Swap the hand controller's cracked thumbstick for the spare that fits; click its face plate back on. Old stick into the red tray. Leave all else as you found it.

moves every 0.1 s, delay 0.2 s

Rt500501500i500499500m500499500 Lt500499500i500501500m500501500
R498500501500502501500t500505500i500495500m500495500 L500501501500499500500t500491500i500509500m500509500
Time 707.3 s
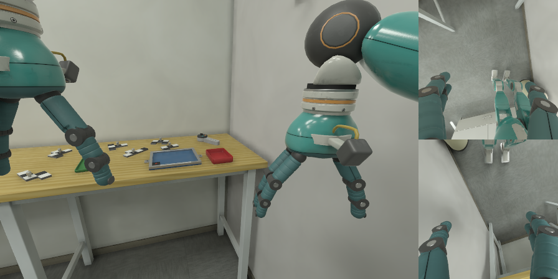C517 R539546308500600501400500508126t500425646i512574647m488574647e593512262 L452525298500600501600500492126t500575645i512426647m488426647e384479267

R494500503501505502500e499498502 L499502504500496500500t500488500i500512500m500512500
R486501506502510503500t500504500i500496500m500496500e498494505 L498505508500492500500t500489500i500511500m500511500
R479501510503516505500t500504500i500496500m500496500e496490507 L497507513500487500500t500492500i500511500m500511500
R471502514503522508500i500496500m500496500e494488509 L496510519500483500500t500494500i500511500m500511500
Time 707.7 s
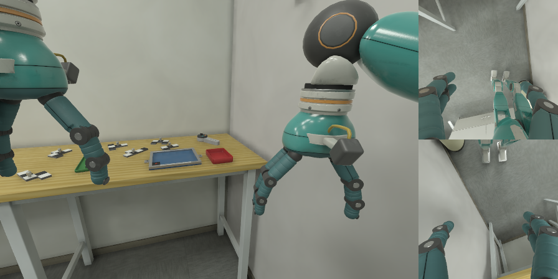C517 R536546309497600502401497516121t500430646i512568647m488568647e592511263 L451526300500600501600500498109t500564646i512438647m488438647e384480268

R466502517503526511500t500503500i500496500m500496500e489494508 L496512523500478500500t500494500i500511500m500511500
R463503518502529513500t500503500i500496500m500496500e482505506 L496515526500475500500t500494500i500511500m500511500
R461502519501530513500i500496500m500496500 L495514527500474500500t500493500i500504500m500504500
R461503519500529514500t500503499i500497499m500497499 L494515527500474500500t500492500i500504500m500504500
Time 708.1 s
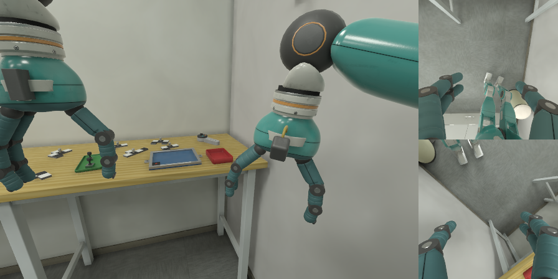C517 R521547316484598509416482551111t500435646i512563647m488563647e587509267 L450531309500600500596500529088t500556646i512451647m488451647e386482269

R461503518499528514500t500503499i500497499m500497499 L494515527501474501500t500492500i500503500m500503500
R461503518498528515500t500503500i500496500m500496500 L495515527501474501500t500496500i500507500m500507500
R462503518497528515500t500504500i500495500m500495500 L495514528501474500500t500500499i500501500m500501500
R462503518496528516500t500504500i500495500m500495500 L495514527500474500500t500501500i500501500m500501500
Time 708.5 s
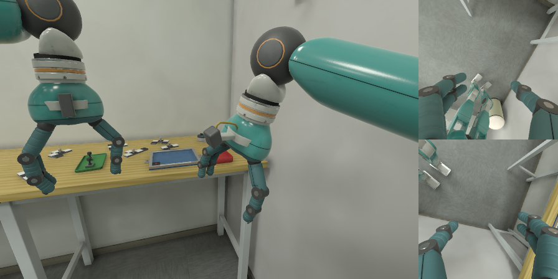C517 R503548325469594517451469581103t500438645i512558646m488558646e575515268 L447538321500600500577500564074t500547646i512456647m488456647e391486272

R461503518495527517500t500504500i500495500m500495500 L495513526500475500500t500490499i500507499m500507499
R461504519494526517500t500503500i500495500m500495500 L496512524501478500500t500497500i500499500m500499500
R462503518493525517500t500503500i500495500m500495500 L497511519501482501500
R461503518492525518500t500504500i500495500m500495500 L497508514500486501500t500503500
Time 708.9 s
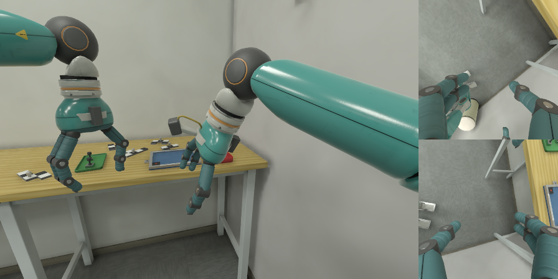C517 R486549333456586525495470595092t500443645i512552647m488552647e562519267 L445543332500600500548500588065t500542645i512460646m488460646e396489276

R461503518491525519500t500504500i500495500m500495500 L498504509500491500500
R465503517492522518500t500504500i500495500m500495500 L499502505501496500500
R470502514493518515500t500504500i500495500m500495500
R477501511494513512500t500504500i500495500m500495500
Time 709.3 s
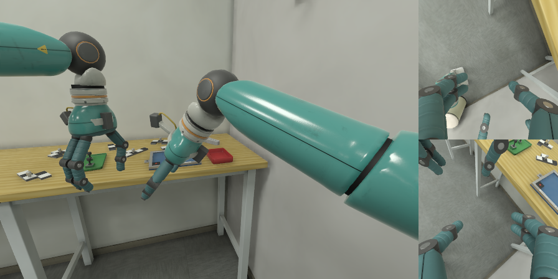C517 R469550341443576532536488593082t500447645i512547646m488547646e548521265 L444546337500600500534500594072t500545645i512456647m488456647e399490277

R485501507496508508500t500504500i500495500m500495500 L500500500500500500500
R493501504498505504500t500504500i500495500m500495500 L500500500
R498501501t500504500i500495500m500495500
R499500500t500504500i500495500m500495500
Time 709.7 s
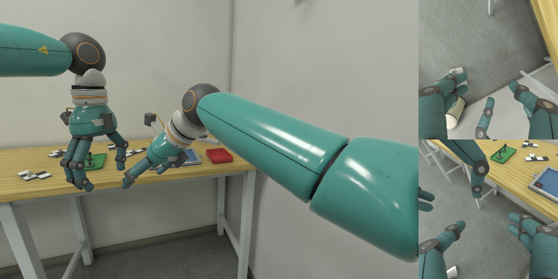C517 R462551345439571535550500587072t500452645i512541646m488541646e542520265 L444546337500600500534500594072t500545645i512456647m488456647e399490277

Rt500504500i500495500m500495500
Rt500505500i500495500m500495500
Rt500505500i500495500m500495500
Rt500505500i500495500m500495500
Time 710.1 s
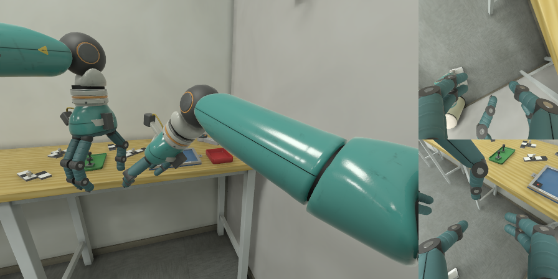C517 R462551345439571535550500587061t500457645i512535646m488535646e541520264 L444546337500600500534500594072t500545645i512456647m488456647e399490277

Rt500505500i500495500m500495500
Rt500505500i500495500m500495500
Rt500505500i500495500m500495500
Rt500505500i500495500m500495500
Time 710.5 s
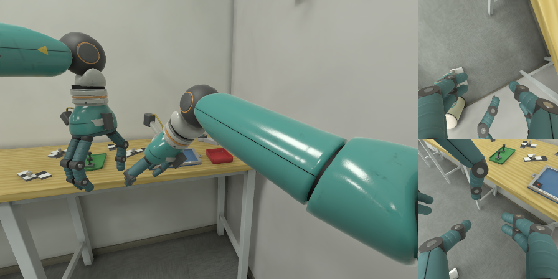C517 R462551345439571535550500587049t500463645i512530647m488530647e541520264 L444546337500600500534500594072t500545645i512456647m488456647e399490277

Rt500505500i500495500m500495500
Rt500505500i500495500m500495500
Rt500505500i500495500m500495500
Rt500505500i500495500m500495500
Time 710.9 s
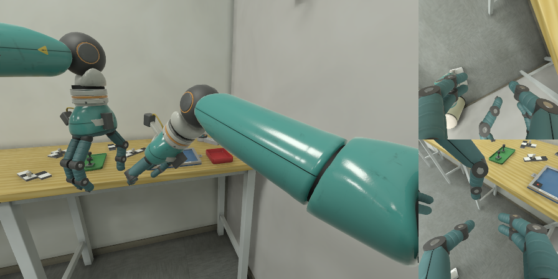C517 R462551345439571535550500587037t500469645i512524647m488524647e542520264 L444546337500600500534500594072t500545645i512456647m488456647e399490277

Rt500505500i500495500m500495500
Rt500505500i500495500m500495500
Rt500505500i500495500m500495500
Rt500505500i500495500m500495500
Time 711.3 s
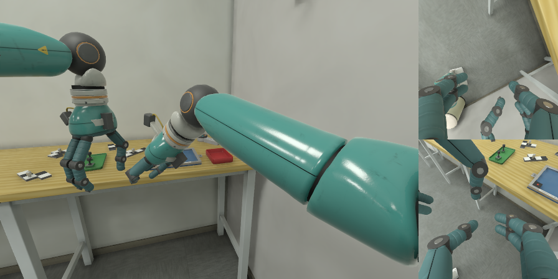C517 R462551345439571535550500587026t500475645i512518647m488518647e542520264 L444546337500600500534500594072t500545645i512456647m488456647e399490277

Rt500505500i500495500m500495500
Rt500505500i500495500m500495500
Rt500505500i500496500m500496500
Rt500505500
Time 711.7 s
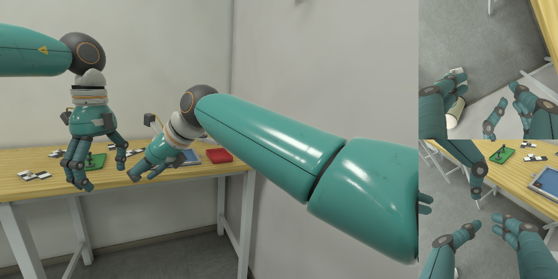C517 R462551345439571535550500587014t500481645i512512647m488512647e542520264 L444546337500600500534500594072t500545645i512456647m488456647e399490277

Rt500505500
Rt500505500
Rt500503499i500497499m500497499 B501500500
Rt500501500i500499500m500499500 B505502498
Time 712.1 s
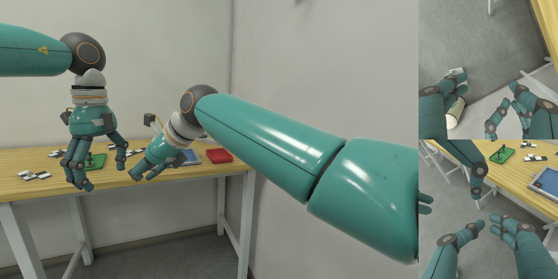C517 R462551345439571535550500587005t500487645i512510647m488510647e542520264 L444546337500600500534500594072t500545645i512456647m488456647e399490277

Rt500501500 B511505495
Ri500501500m500501500 B518509492
Ri500501500m500501500 B526512490
B533514488
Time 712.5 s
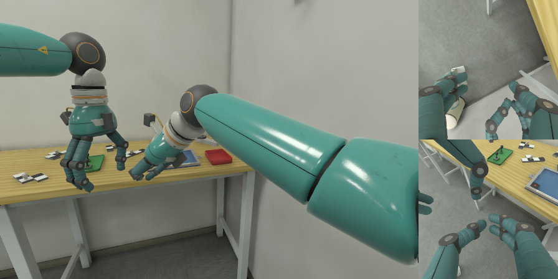C517 R462551347439571536550500586003t500489645i512509646m488509646e541520267 L444546340500600500535500594072t500545645i512456647m488456647e398490281

B538516485
B544519482
B549521480
B553523479
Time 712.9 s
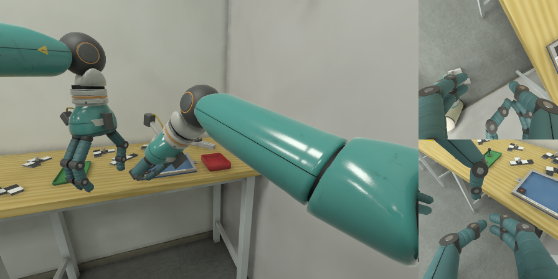C517 R465547348439571536551500586003t500489645i512509646m488509646e544516267 L447542341500600500535500594072t500545645i512456647m488456647e401486282

B557524477
B561526476
B562526475
B564527474
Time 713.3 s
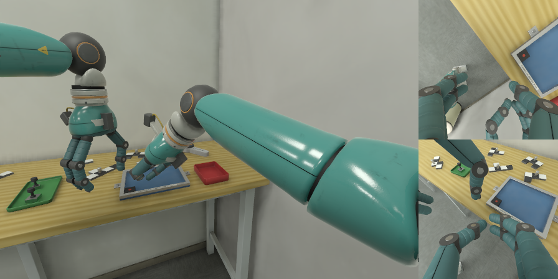C517 R460549354440571537552500586003t500489645i512509646m488509646e539518272 L443544346500600500536500593072t500545645i512456647m488456647e396488288

B565528474
B565528474
B565527474
B562526475
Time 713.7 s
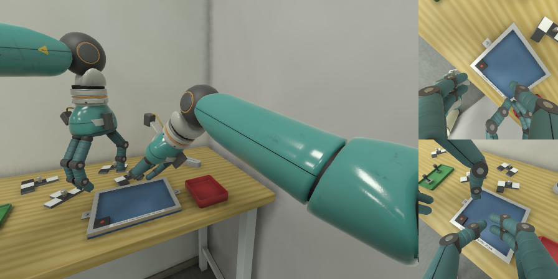C517 R462548357439571536551500586003t500489645i512509646m488509646e541517276 L445544350500600500536500593072t500545645i512456647m488456647e398488291

B559525477
B555524478
B551522479
B548521480
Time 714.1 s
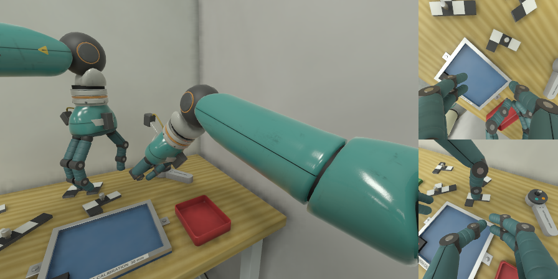C517 R460550354439571536551500586003t500489645i512509646m488509646e538519273 L442545347500600500536500593072t500545645i512456647m488456647e396489288

B543519483
B537516486
B531513488
B523510490
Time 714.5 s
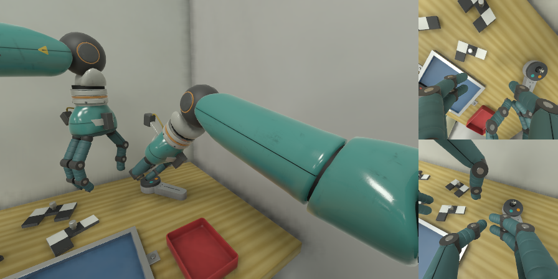C517 R461549349439571536551500586003t500489645i512509646m488509646e539518267 L443544342500600500536500593072t500545645i512456647m488456647e397488283

B517507493
B510504496
hold
hold
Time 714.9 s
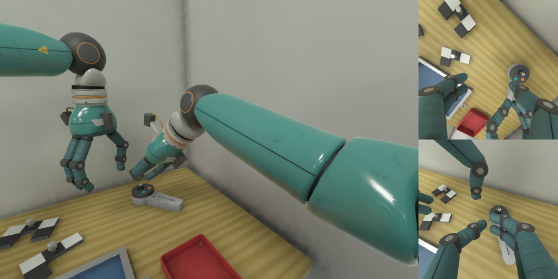C517 R458548348438571535549500587003t500489645i512509646m488509646e539517268 L441543340500600500533500594072t500545645i512456647m488456647e396487280

B500500500
B505501500
B513503500
B517503500
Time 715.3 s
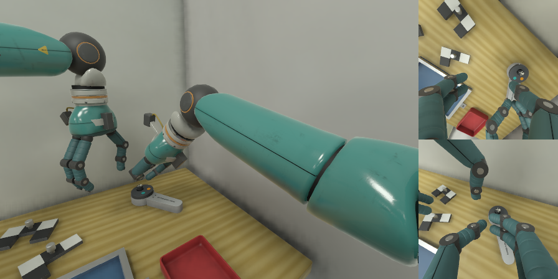C517 R458548347438571535549500587003t500489645i512509646m488509646e539517268 L441543339500600500533500594072t500545645i512456647m488456647e396487280

B513502500
hold
hold
hold
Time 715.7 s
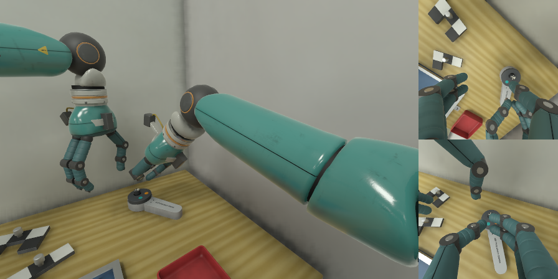C517 R461549347439571535550500586003t500489645i512510646m488509646e540517265 L443544339500600499535501594072t500545645i512456647m488456647e398488279

hold
hold
hold
hold
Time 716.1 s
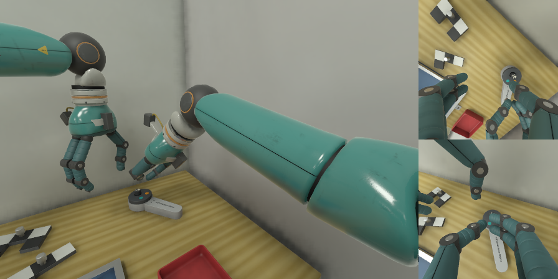C516 R462550347439571536551500586003t500489645i512509646m488509646e541519265 L444545339500600500535500594072t500545645i512456647m488456647e398489280

R502502499 L503501504t500498500i500501500m500501500
R505506499500499500500 L508504511500501500500t500497500i500502500m500502500
R509511499500498500500 L515509520t500493500i500505500m500505500
R512513499500497500500 L520514527500502500500t500498500i500502500m500502500
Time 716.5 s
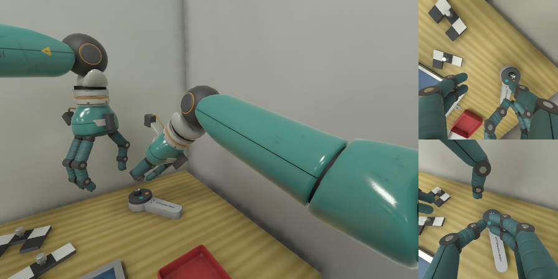C516 R463551346439571536550500586003t500489645i512509646m488509646e541519265 L445546341500600500536500593070t500544645i512457647m488457647e401489281

R514516498500497500500 L520522528t500502500i500499500m500499500
R514516498500497500500 L517526524501502500500t500503500i500498500m500498500
R510511499 L512522516
R506506499500499500500 L506514508
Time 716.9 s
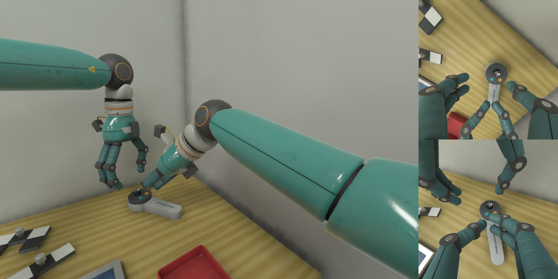C516 R468557345438571533546500589003t500489645i512510646m488509646e545523263 L454554352500600499538501592068t500543646i512458647m488458647e417492287

R502503499500499500500 L501507503
L500503501
hold
hold
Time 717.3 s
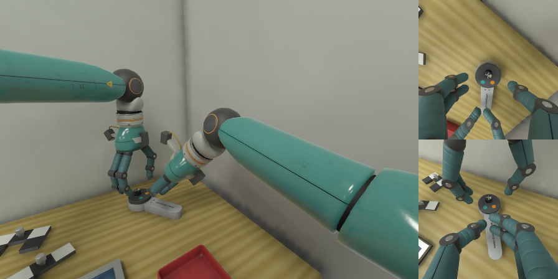C516 R470559345437571532545500589003t500489645i512509646m488509646e546524263 L455559354500600500539500592069t500543645i512457647m488457647e421493288

hold
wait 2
R498504501 L500502500
R496508502 L500504500
R494511502 L501508500
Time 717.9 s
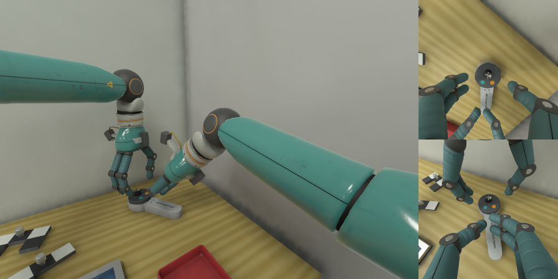C516 R469560345437571532545500589003t500489645i512509646m488509646e545523263 L455559354500600500539500592069t500543645i512457647m488457647e421493288

R494512502 L501511500
R496511502500501500500 L500512500
R498509501 L500511500
R499508500 L500511499
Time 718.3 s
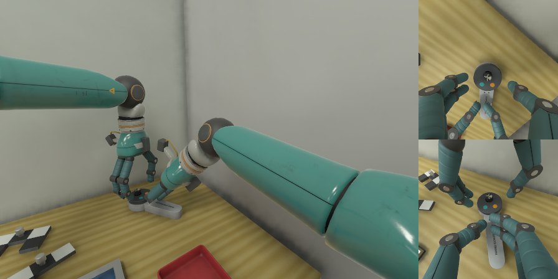C516 R467565346437571533546500589003t500489645i512510646m488509646e542522263 L456563354500600500539500592069t500543645i512457647m488457647e423495287

R500507500 L500510500
R500509499 L500507500
R500511499 L500505501
R500511498m500502502 L500503501
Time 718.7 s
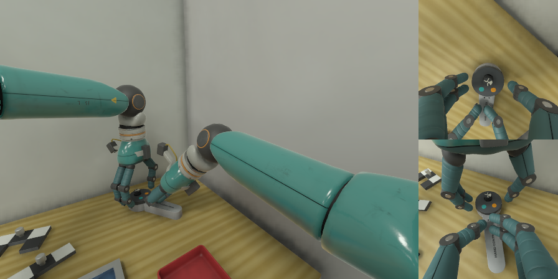C516 R467566347437570534546499589002t500489645i512509646m488508645e542522263 L456567354500600500539500592069t500543645i512457647m488457647e424497287

Rm500503503
hold
Rm500504504
hold
Rm500505504
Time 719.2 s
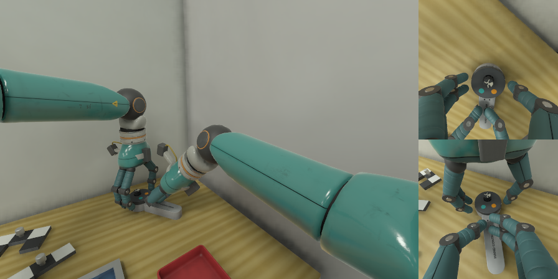C516 R467566347437570534546498589002t500489645i512509646m488507645e541522263 L456568354500600500539500592069t500543645i512457647m488457647e424498287

Rm500505504 L499498502
Rm500506504 L499497503
Rm500506505
Rm500507505 L500499502
hold
Rm500508504
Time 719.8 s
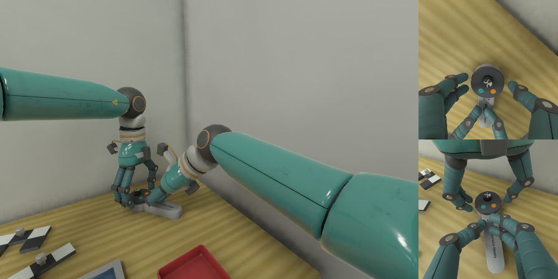C516 R467566347437570534546498589002t500489645i512509646m488507646e542522263 L455567354500600500539500592069t500543645i512457647m488457647e425497288

Rm500509504
Rm500509505
Rm500510505
hold
Rm500510505
Rm500511505
hold
hold
Rm500512505
L499502501
Rm500513505
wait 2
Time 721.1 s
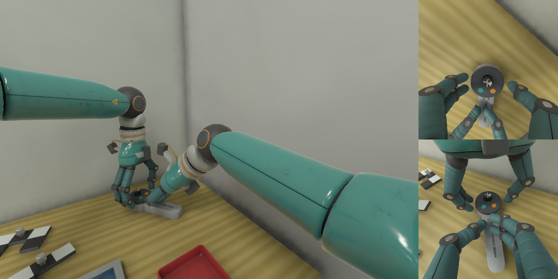C516 R467566347437570534546499589002t500489645i512509646m488508646e542522263 L455568355500600500539500592069t500543645i512457647m488457647e424497288

Rm500513505 L499503501t500492500i500507500m500507500
L499505501t500488500i500512500m500512500
Rm500514505 L499505500t500488500i500512500m500512500
Lt500499500i500500499m500500499
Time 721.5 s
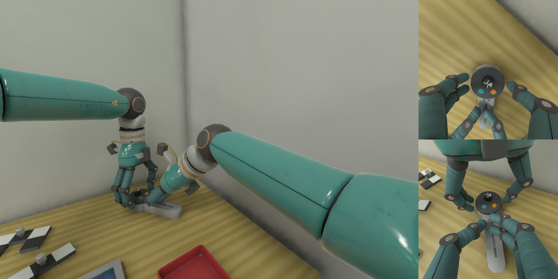C516 R467566347437570534546499589002t500489645i512509646m488508646e542522263 L455568354500600500539500592057t500537646i512463647m488463647e425498288

Lt500489497i500506498m500506498
Lt500477494i500515497m500515497
R500512499m500514505 L500502501t500470490i500521495m500521495
Rm500515506
Lt500469490i500523495m500523495
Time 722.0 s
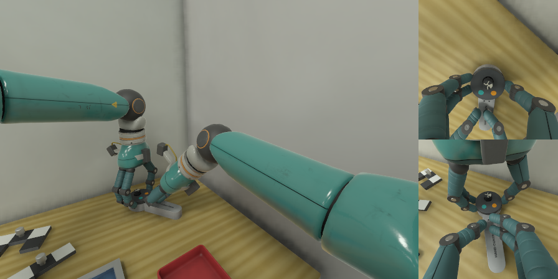C516 R467566347437570534546499589003t500489645i512509646m488509646e542522263 L455569355500600500539500592052t500535645i512466646m488466646e425498287

hold
L499500500
Rm500515506 L499498501
Rm500516506 L500495501
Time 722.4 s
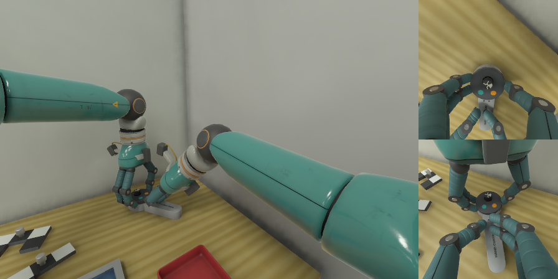C516 R467566347437570534546499589003t500489645i512509646m488509646e542522263 L455569354500600500539500592050t500534645i512467646m488467646e425498288

L500492501
L500487501
Rm500516506 L499487501
Rm500516506 L500486502
